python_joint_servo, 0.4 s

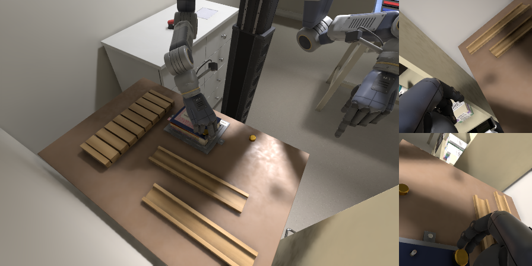R joints -33 23 -6 69 26 -61 -40, 420 151 69, 1 3 -100, 29 96 4, 27, tips 16 25 124, 24 66 126, 6 68 126, -10 41 57, -22 40 53. L joints -30 -29 97 114 58 -88 -42, 230 471 190, 0 -1 -100, -99 -11 0, 63, tips 15 7 124, 15 -99 126, 6 -44 74, -10 -40 66, -21 -39 59. Torso joints 753. Base. Camera 742 383 571, -48 -38 -79, -63 77 1
right.servo_j([-0.578, 0.405, -0.101, 1.211, 0.460, -1.062, -0.703])
right.gripper.move(0.027)
right.move_thumb(0.016, 0.025, 0.124)
right.move_index(0.024, 0.066, 0.126)
right.move_middle(0.006, 0.068, 0.126)
right.move_ring(-0.010, 0.041, 0.057)
right.move_little(-0.022, 0.040, 0.053)
left.servo_j([-0.532, -0.503, 1.694, 1.988, 1.014, -1.528, -0.735])
left.gripper.move(0.063)
left.move_thumb(0.015, 0.007, 0.124)
left.move_index(0.015, -0.099, 0.126)
left.move_middle(0.006, -0.044, 0.074)
left.move_ring(-0.010, -0.040, 0.066)
left.move_little(-0.021, -0.039, 0.059)
torso.move(0.753)
base.move(0.000, 0.000, 0.000)

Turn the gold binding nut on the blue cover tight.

right.servo_j([-0.493, 0.748, -0.187, 0.704, 0.824, -1.411, -1.582])
right.move_thumb(0.014, 0.025, 0.124)
right.move_little(-0.021, 0.040, 0.052)
left.move_thumb(0.015, 0.006, 0.124)
left.move_index(0.015, -0.100, 0.126)
left.move_ring(-0.010, -0.040, 0.065)
left.move_little(-0.022, -0.039, 0.059)
